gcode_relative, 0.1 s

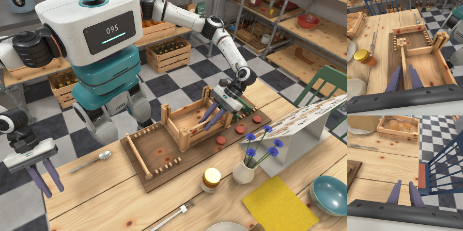R 331 -448 125, 56 -15 -82, -26 -97 0, 27. L 518 122 110, -18 -62 -76, -96 27 0, 27. Base. Camera 774 -357 801, -43 47 -77, 73 68 1

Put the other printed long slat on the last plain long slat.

T1 G91 G1 X3.6 Y5.0 Z-1.3
T2 G91 G1 X0.0 Y0.0 Z7.4
